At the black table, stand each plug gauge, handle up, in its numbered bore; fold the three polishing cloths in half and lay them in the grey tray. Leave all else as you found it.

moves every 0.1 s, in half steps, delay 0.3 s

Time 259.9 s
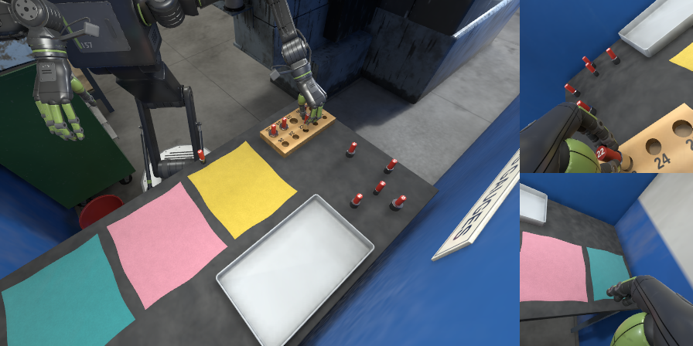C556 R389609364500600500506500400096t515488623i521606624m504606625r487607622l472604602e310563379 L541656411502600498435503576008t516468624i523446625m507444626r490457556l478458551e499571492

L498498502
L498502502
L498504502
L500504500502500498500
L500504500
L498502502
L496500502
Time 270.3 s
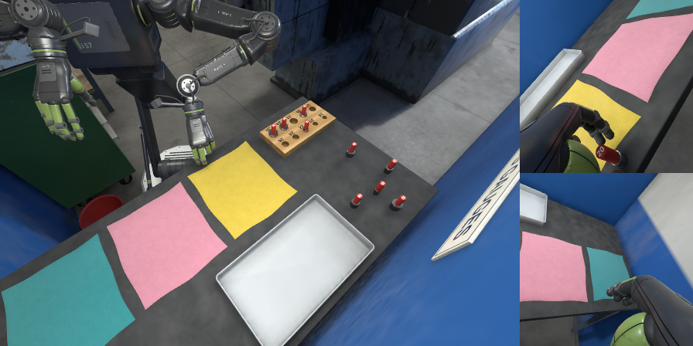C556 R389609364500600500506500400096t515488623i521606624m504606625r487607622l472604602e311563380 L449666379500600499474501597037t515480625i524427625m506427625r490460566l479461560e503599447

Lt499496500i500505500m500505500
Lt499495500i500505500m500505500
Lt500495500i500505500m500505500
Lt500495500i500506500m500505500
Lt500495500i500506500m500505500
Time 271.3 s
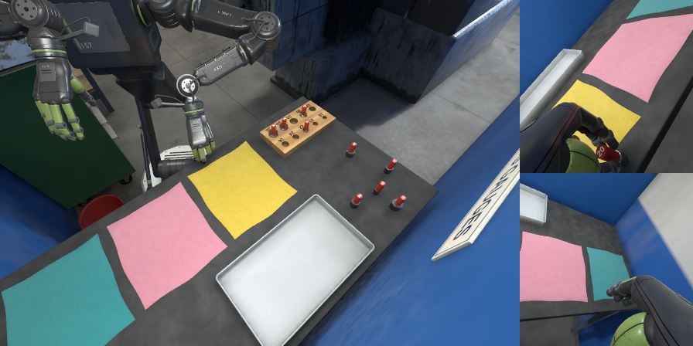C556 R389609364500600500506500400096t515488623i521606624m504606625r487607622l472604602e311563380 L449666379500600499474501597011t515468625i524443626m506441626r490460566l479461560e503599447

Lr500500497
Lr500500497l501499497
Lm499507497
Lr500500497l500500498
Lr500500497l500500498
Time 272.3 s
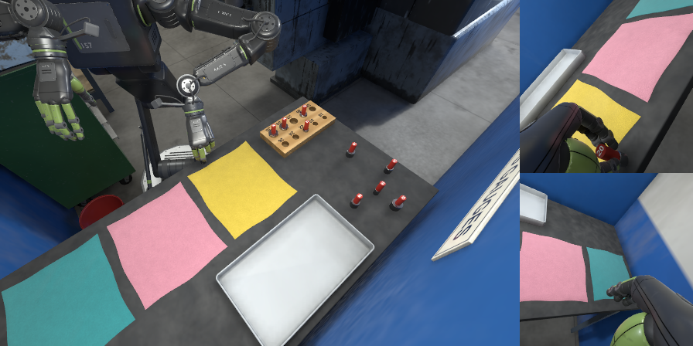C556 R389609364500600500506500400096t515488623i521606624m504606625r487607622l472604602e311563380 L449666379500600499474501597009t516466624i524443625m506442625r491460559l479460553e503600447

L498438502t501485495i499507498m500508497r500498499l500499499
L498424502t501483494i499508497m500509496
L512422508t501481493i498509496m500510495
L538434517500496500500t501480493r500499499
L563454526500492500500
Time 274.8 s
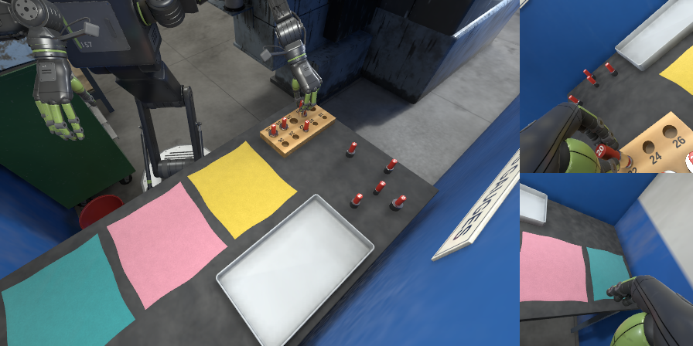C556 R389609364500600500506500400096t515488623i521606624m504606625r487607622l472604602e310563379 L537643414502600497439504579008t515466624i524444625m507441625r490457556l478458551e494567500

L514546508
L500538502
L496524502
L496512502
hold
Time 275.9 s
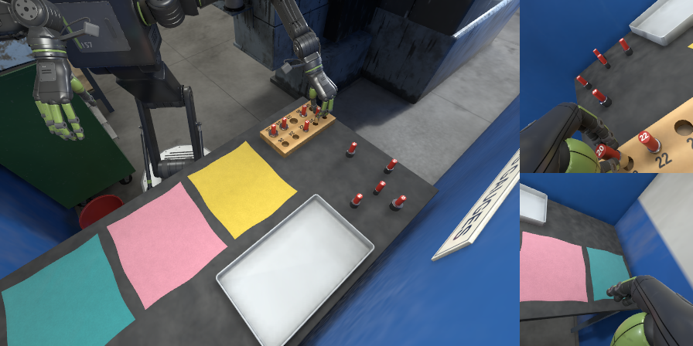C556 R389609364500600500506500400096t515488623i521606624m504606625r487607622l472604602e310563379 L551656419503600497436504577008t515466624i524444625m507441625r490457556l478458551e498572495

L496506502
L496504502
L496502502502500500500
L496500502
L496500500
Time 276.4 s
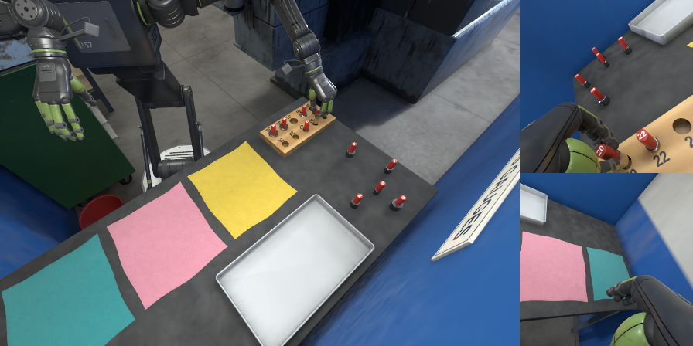C556 R389609364500600500506500400096t515488623i521606624m504606625r487607622l472604602e310563379 L551658419502600497436503577008t515465624i524444625m507442625r490457556l478458551e498572494

hold
L498500502
L498500502
L496500502
L496500502
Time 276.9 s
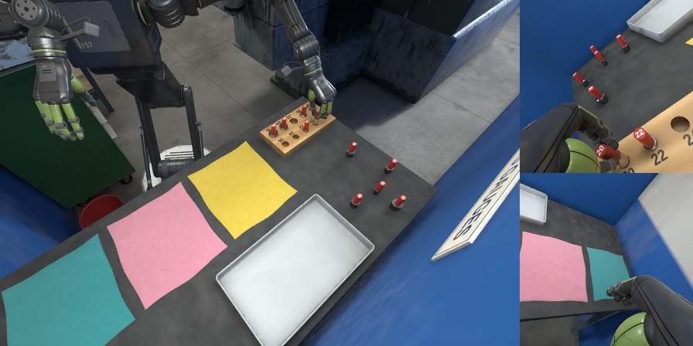C556 R389609364500600500506500400096t515488623i521606624m504606625r487607622l472604602e310563379 L550659419502600498436503577008t515465624i524444625m507442625r490457556l478458551e498572493

hold
L498500500
L498500502
L496500502
L496502502
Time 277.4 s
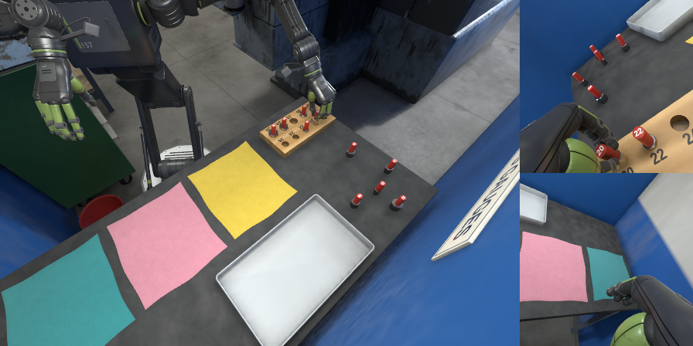C556 R389609364500600500506500400096t515488623i521606624m504606625r487607622l472604602e310563379 L550660419502600498436503577008t515465624i524444625m507442625r490457556l478458551e498573493

L496504502
L498504502
L498504502
L496504500
L496504500
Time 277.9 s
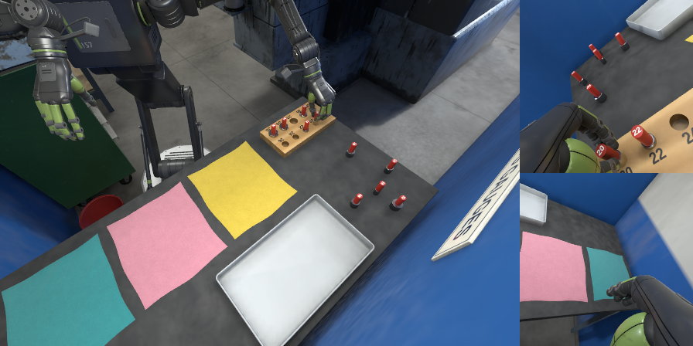C556 R389609364500600500506500400096t515488623i521606624m504606625r487607622l472604602e310563379 L550661419502600498436503577008t515465624i524444625m507441625r490457556l478458551e499573492

L496502502
L496502502
hold
L496500500
L496500502
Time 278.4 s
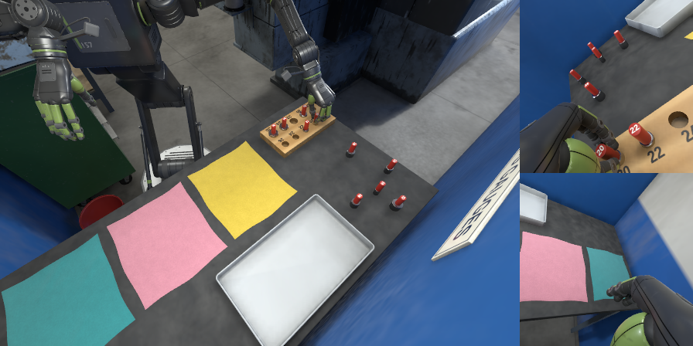C556 R389609364500600500506500400096t515488623i521606624m504606625r487607622l472604602e310563379 L551663419502600498436503577008t515465624i524444625m507442625r490457556l478458551e499573492

L496500502
L496500502
L496500502
L496502502
hold
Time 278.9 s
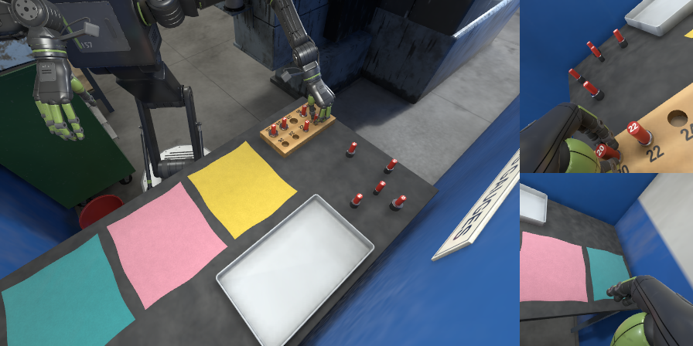C556 R389609364500600500506500400096t515488623i521606624m504606625r487607622l472604602e310563379 L551664419502600498436503577008t515465624i524444625m507441625r490457556l478458551e499574491

L496496502
hold
hold
hold
hold
hold
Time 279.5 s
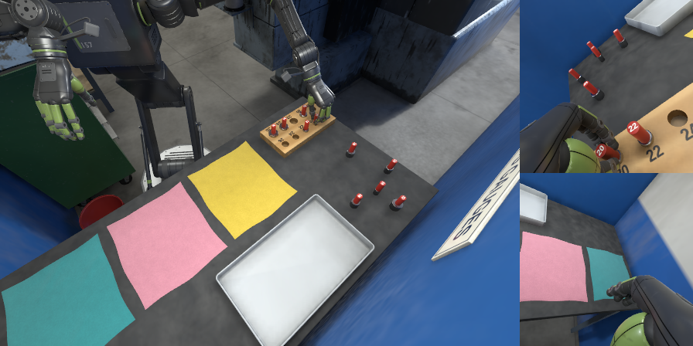C556 R389609364500600500506500400096t515488623i521606624m504606625r487607622l472604602e310563379 L551664419502600498436503577008t515465624i524444625m507441625r490457556l478458551e499574491

Lt502486496i498506498m499508497
L496498500t500496499i500502499m500502499
Lt500501500i500499500m500499500
Lt500503500i500497500m500497500
Lt500505500i500494500m500495500r500500501
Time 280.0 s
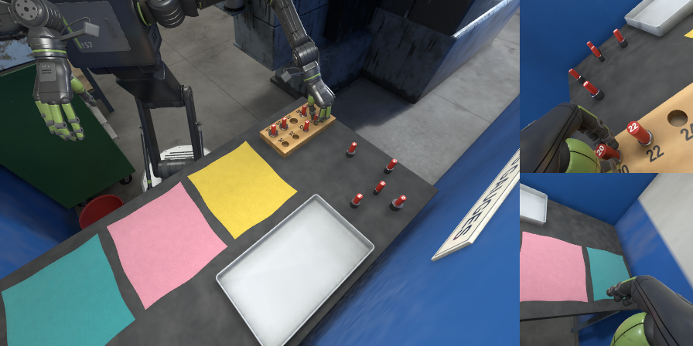C556 R389609364500600500506500400096t515488623i521606624m504606625r487607622l472604602e310563379 L550664419502600498436503577008t515465624i524444625m506441626r490457556l478458551e499574491

Lt500516499i501482499m500485499r500503503l500501501
Lt500513500i500484500m500485499r500502506l500502505
Lt500508500i499490500m500491500r500501504l500501504
Lm500498500r500500503l501501506
Lm500501500r500499504
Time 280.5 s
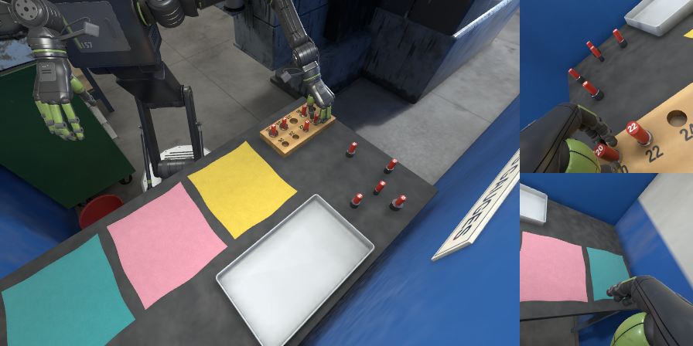C556 R389609364500600500506500400096t515488623i521606624m504606625r487607622l472604602e310563379 L550664419502600498436503577023t515473625i525436625m506434626r490458557l478459551e499574491

Ll501501504
Lr500500503l500500502
Ll500500501
Lr500501501
Lr500500501
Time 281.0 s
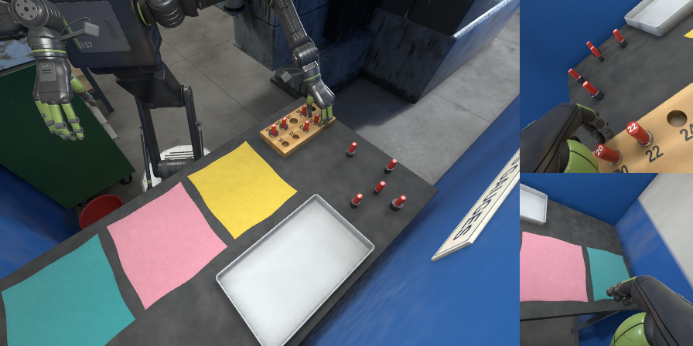C556 R389609364500600500506500400096t515488623i521606624m504606625r487607622l472604602e310563379 L550664419502600498436503577040t515481625i524425625m506425625r490459564l479461558e499574491

hold
L496496502
L496488502
L498478502
L498466502
L496454502502500502500
L498442502
L498436500
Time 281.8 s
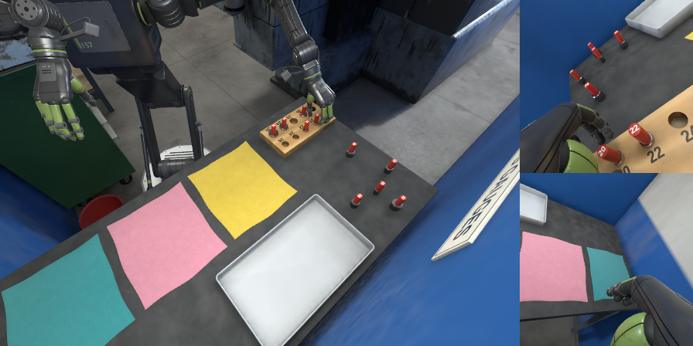C556 R389609364500600500506500400096t515488623i521606624m504606625r487607622l472604602e310563379 L550662419502600498436503577040t515481625i524425625m506425625r490460566l479461559e499573492

L498442502502498502500
L496454502
L498470502
L498482500
L498490500
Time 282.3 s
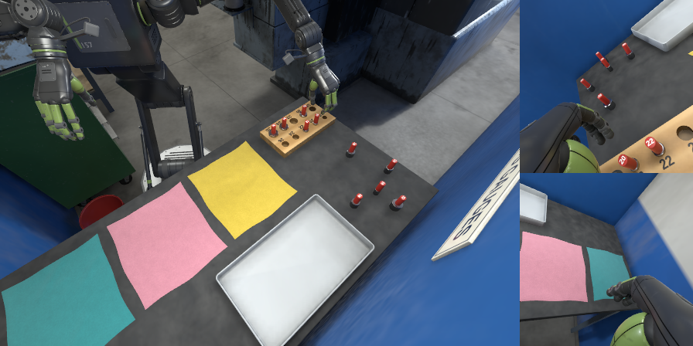C556 R389609364500600500506500400096t515488623i521606624m504606625r487607622l472604602e310563379 L550648419500600500435501576040t515481625i524425625m506425625r490460566l479461559e496570496

hold
hold
B501501501
B507504505
B517511513
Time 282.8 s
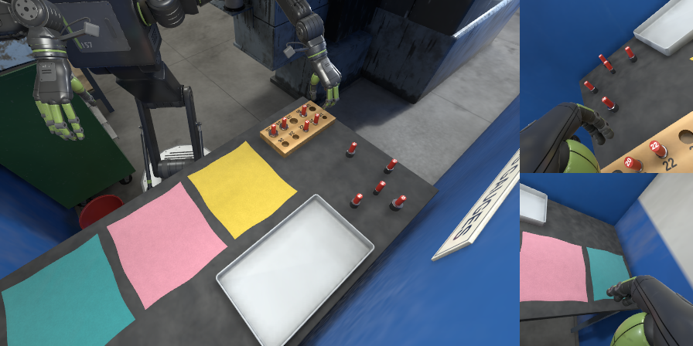C556 R389609364500600500506500400096t515488623i521606624m504606625r487607622l472604602e310563379 L550644419500600500435500576040t515481625i524425625m506425625r490460566l479461559e496569497

B528518522
B538525530
B545530536
B549533539
B551534540
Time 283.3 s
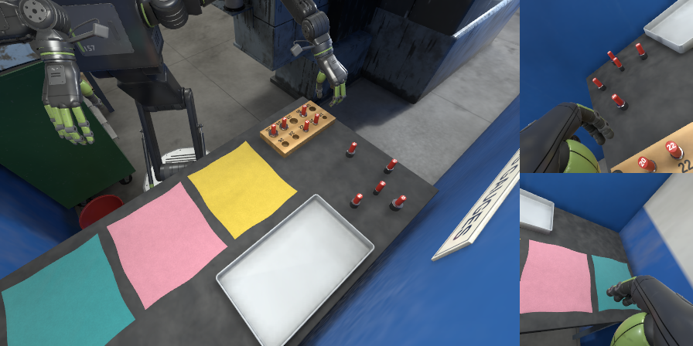C556 R400608358500600499511499401096t515488623i521606624m504606625r487607622l472604602e319563371 L558643421500600499432501573040t515481625i524425625m506425625r490460566l479461559e499569495

B551534540
B546531538
B541527534
B533522527
B523515518
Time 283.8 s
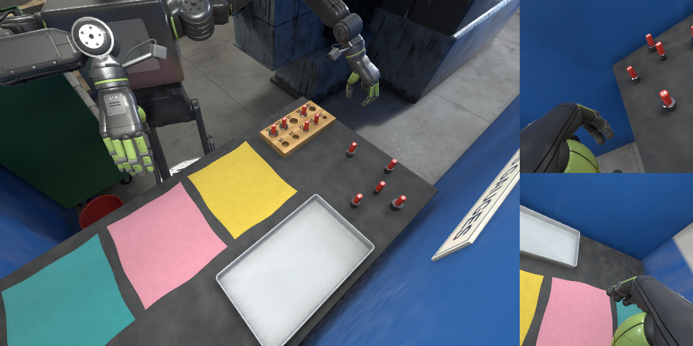C556 R438609336500600500526500403096t515488623i521606624m504606625r487607622l472604602e354563340 L585644423500600500422500562040t515481625i524425625m506425625r490460566l479461559e514569489

B513508510
hold
hold
hold
hold
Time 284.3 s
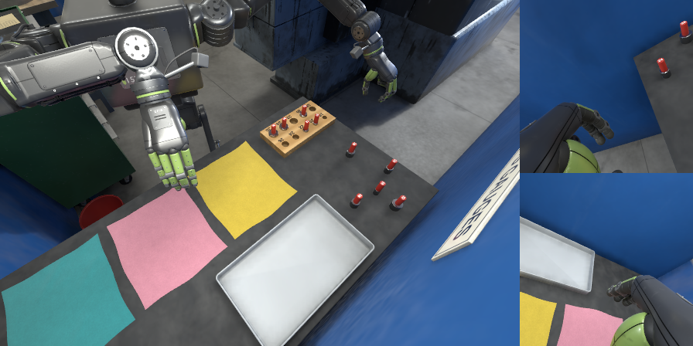C556 R458609329499600500533500406096t515488623i521606624m504606625r487607622l472604602e377563324 L598644427500600500417500556040t515481625i524425625m506425625r490460566l479461559e523568488

hold
hold
hold
hold
hold
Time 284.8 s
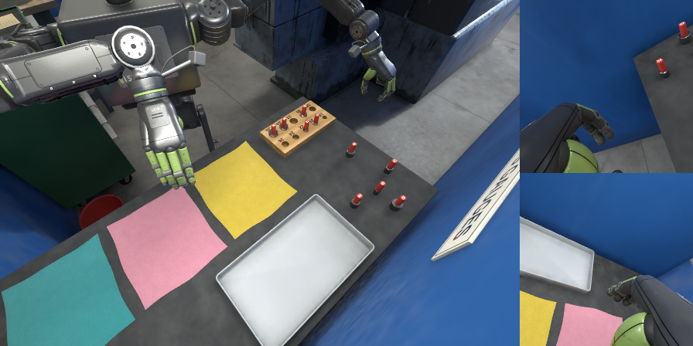C556 R457609330500600500533500406096t515488623i521606624m504606625r487607622l472604602e377563324 L597644427500600500417500556040t515481625i524425625m506425625r490460566l479461559e524569487

hold
L494498492500502500500
L491500482
L483502470500504500500
L475504459500508500500
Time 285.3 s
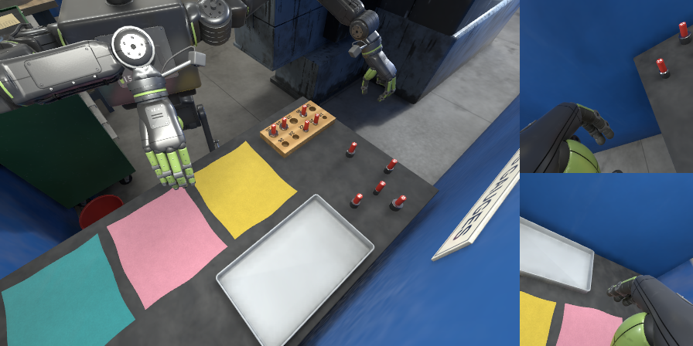C556 R457609330500600500533500406096t515488623i521606624m504606625r487607622l472604602e377563324 L597643427500600500417500556040t515481625i524425625m506425625r490460566l479461559e524569487

L470504445500510500500
L464504433500512500500
L460506425500514500500
L458506421500514500500
L456506417500514500500
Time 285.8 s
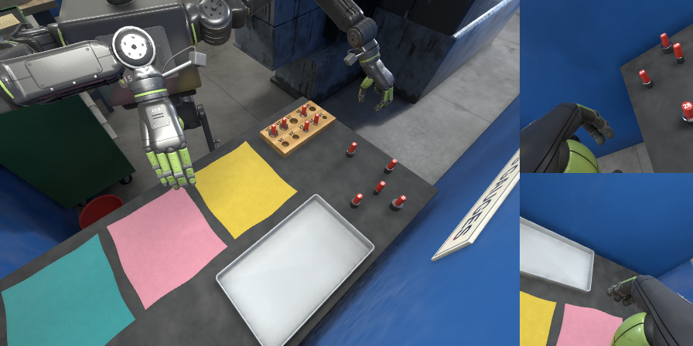C556 R457609330500600500533500406096t515488623i521606624m504606625r487607622l472604602e377563324 L592645415500600500421500561040t515481625i524425625m506425625r490460566l479461559e526569485

L456508419500514500500
L460514427498514500500
L468522441498512500500
L477532463500508498500
L486536484500506498500
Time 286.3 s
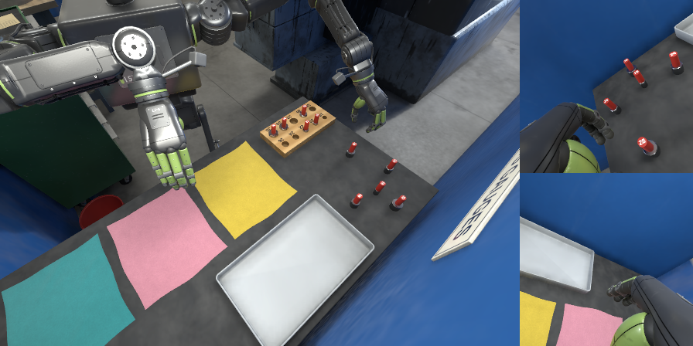C556 R457609330500600500533500406096t515488623i521606624m504606625r487607622l472604602e377563324 L581648393500600500430500571040t515481625i524425625m506425625r490460566l479461559e533573476

L494528496498506500500
L498516500
L498508502500502500500
hold
hold
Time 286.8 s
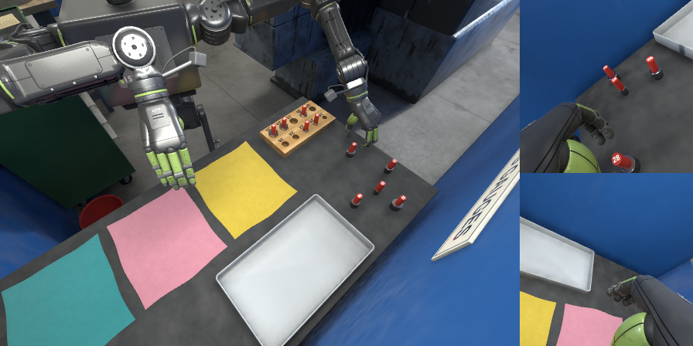C556 R457609330500600500533500406096t515488623i521606624m504606625r487607622l472604602e377563324 L578656386500600500435500576040t515481625i524425625m506425625r490460566l479461559e537578470

hold
L496502500
L496508502
L498518502
L500524502
L498526502
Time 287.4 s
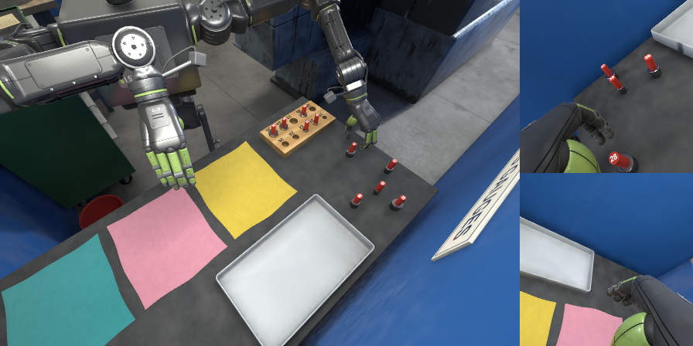C556 R457609330500600500533500406096t515488623i521606624m504606625r487607622l472604602e377563324 L578658386500600500436500577040t515481625i524425625m506425625r490460566l479461559e537578470

L498524502
L498518502
L498510502
hold
hold
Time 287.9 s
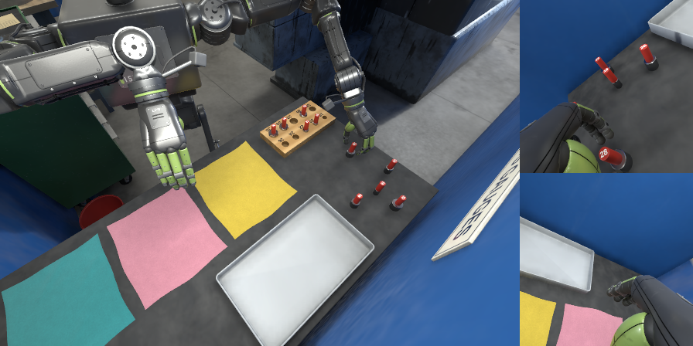C556 R457609330500600500533500406096t515488623i521606624m504606625r487607622l472604602e377563324 L578665386500600500436500577040t515481625i524425625m506425625r490460566l479461559e539580468

L496498500
hold
hold
L498496502t500495500i500505500m500505500
hold
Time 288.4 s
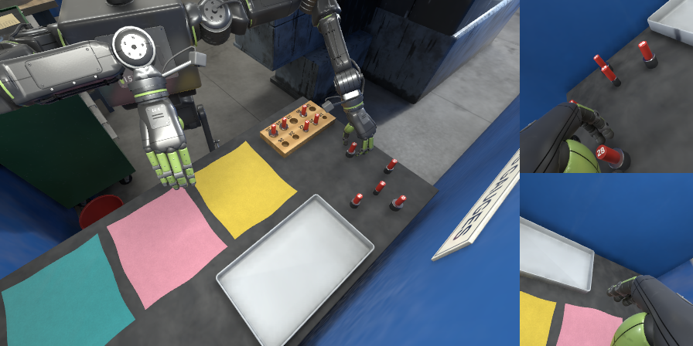C556 R457609330500600500533500406096t515488623i521606624m504606625r487607622l472604602e377563324 L578666386500600500436500577040t515481625i524425625m506425625r490460566l479461559e539580467

Lt500495500i500505500
Lt500495500i500505500m500505500
Lt500495500i500505500
Lt500495500i500505500m500505500
Lt500495500i500505500m500505500
Lt500496500i500505500m500505500
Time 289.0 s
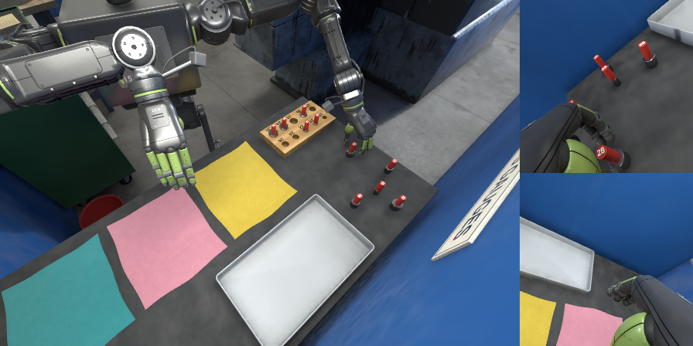C556 R457609330500600500533500406096t515488623i521606624m504606625r487607622l472604602e377563324 L578666386500600500436500577028t515475625i524432625m506431625r490460566l479461559e539580467

Lt500495500i500505500m500505500
Lt500495500i500505500m500505500
Lt500497500i500505500m500505500
Lt500500499i500505500m500499500
Lt500496499i500501500m500502499
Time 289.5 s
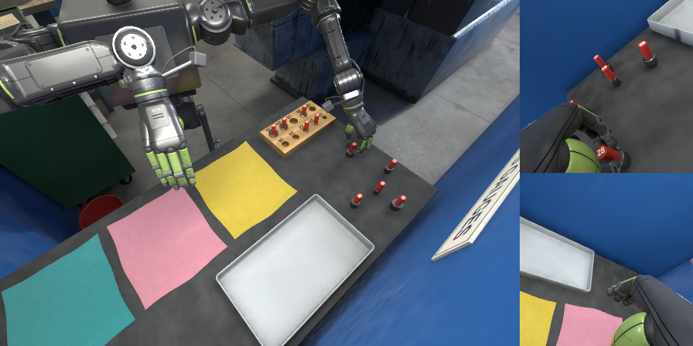C556 R457609330500600500533500406096t515488623i521606624m504606625r487607622l472604602e377563324 L578666386500600500436500577014t515468625i524440625m506439625r490460566l479461559e539580467

Lt500488497i499503499m500505498r500500499l500500499
Lt501481494i498506497m499509496r500500497l500500497
Lt501483495m499508497l501500497
Li499507497m499509496r500500497
Lr500500497l501499498
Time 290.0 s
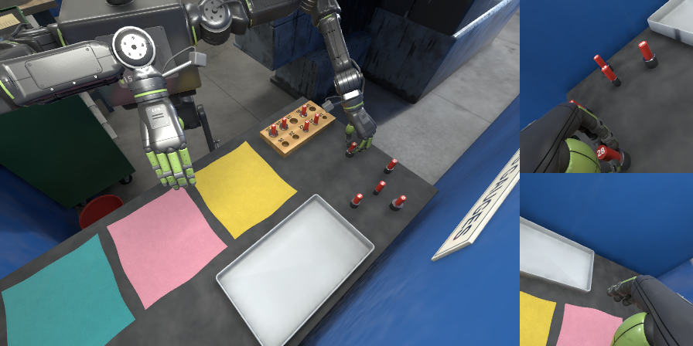C556 R457609330500600500533500406096t515488623i521606624m504606625r487607622l472604602e377563324 L578666386500600500436500577010t515467625i524443626m507440626r490460566l479461559e539580467

Lt501485495l500500498
Lr500500497l500500498
Ll500500498
Lr499500497l500499498
L498488500
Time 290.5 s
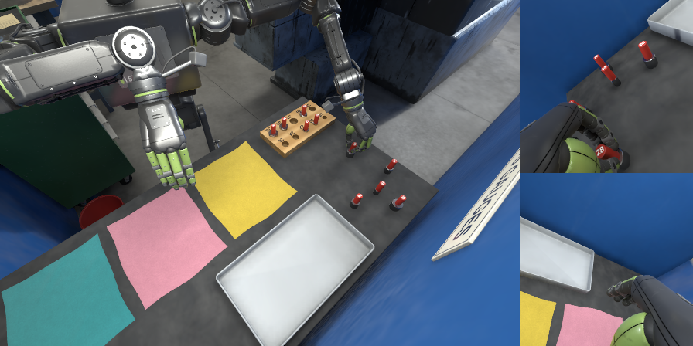C556 R457609330500600500533500406096t515488623i521606624m504606625r487607622l472604602e377563324 L578666386500600500436500577007t515465625i524444625m506440625r491460561l479460555e539580467

L498478500
L496464502r500499499l500499498
L496450504
L496432502t501484495
L496422504500502500500t501482494i498507498m500510496r500499499e487490524
L487424520500504500500t501481493i498508497m500511495
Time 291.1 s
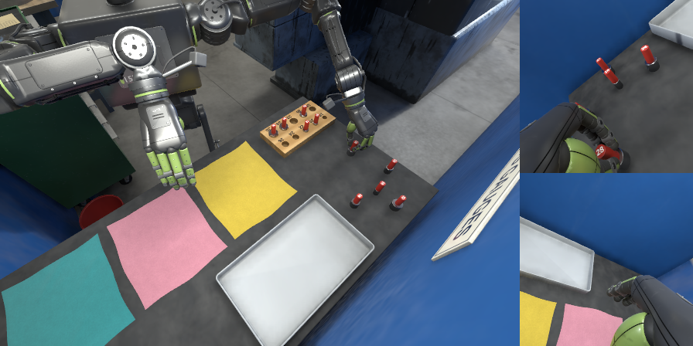C556 R458609330500600500533500406096t515488623i521606624m504606625r487607622l472604602e377563324 L578662386500600500436500576007t515465625i524444625m506440626r490460557l478459552e538579468

L479436539500506498500t502480492m500512494r500499499
L466462561498506498500i498509496r500498499
L460484575498506500500
L456496583498506500500
L456498581500508500500
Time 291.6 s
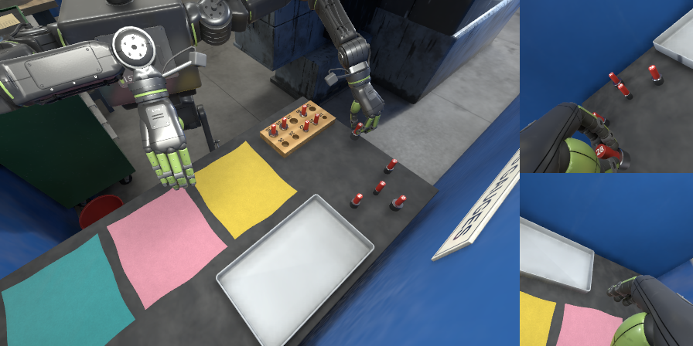C556 R457609329500600500533500406096t515488623i521606624m504606625r487607622l472604602e377563324 L576644390501600500438501578007t515464624i524444625m506440626r490458556l478459551e533574477

L456498581500508500500e437476552
L456498583500506500500e430486554
L458496581498506500500
L458496581500506500500
L458498583500506498500
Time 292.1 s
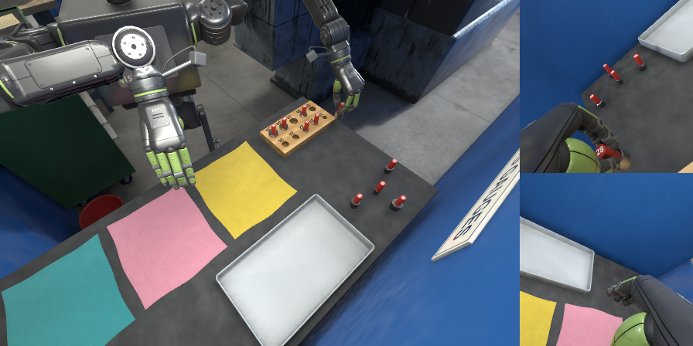C556 R457609330500600500533500406096t515488623i521606624m504606625r487607622l472604602e377563324 L565643412501600499443502582007t516464624i524445625m506440625r490457556l478459551e516563492

L458502581500508498500
L464520561500508500500e445520528
L475540541e484490504
L489548522e512490492
L498544506e520504493
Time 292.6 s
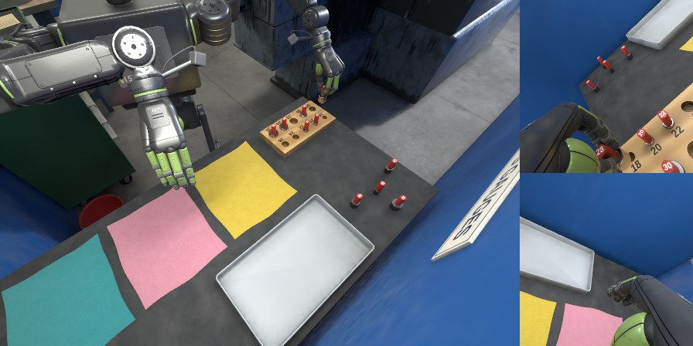C556 R457609330500600500533500406096t515488623i521606624m504606625r487607622l472604602e377563324 L553643434502600497448504585007t516464624i524445625m506440625r490457556l478459551e494566507

L500530498e520508495
L498516500e512506496
Le506504498
L496500500
hold
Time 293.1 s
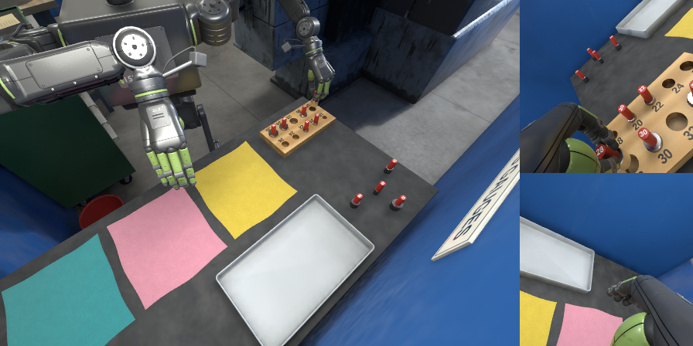C556 R458609330500600500533500406096t515488623i521606624m504606625r487607622l472604602e378563324 L550655440502600497450503586007t516464624i524445625m506440625r490457556l478459551e494566507

hold
hold
hold
L498496498
Lt501480492i498508497
L498496498
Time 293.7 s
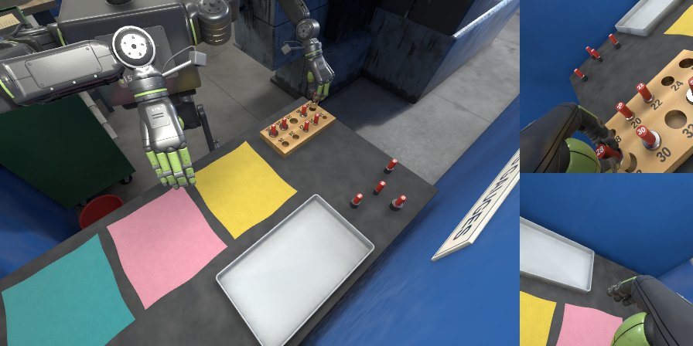C556 R457609330500600500533500406096t515488623i521606624m504606625r487607622l472604602e377563324 L550656440502600497450503586007t516464624i524445625m506440625r490457556l478459551e495566506

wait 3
L498498500
L498500500
L496502500
L494504500
L494504500
L494504500502500498500
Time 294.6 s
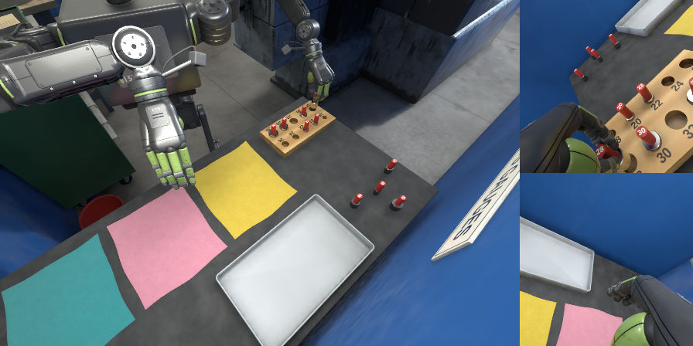C556 R457609330500600500533500406096t515488623i521606624m504606625r487607622l472604602e377563324 L550656439502600497450503586007t516464624i524444625m506440625r490457556l478459551e495566506

L494504500
L494502500
L496500500
L498500500
L500500500
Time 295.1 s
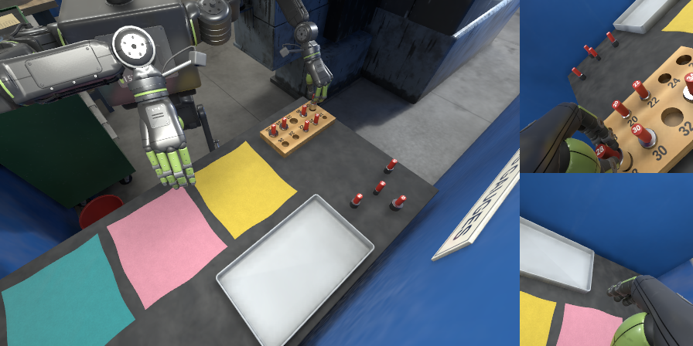C556 R457609330500600500533500406096t515488623i521606624m504606625r487607622l472604602e377563324 L549658440502600498450503586007t516464624i524444625m506440625r490457556l478459551e496565505

L498500500t500481493m499513494
L498500500
L498500500
L498500500
L498500498
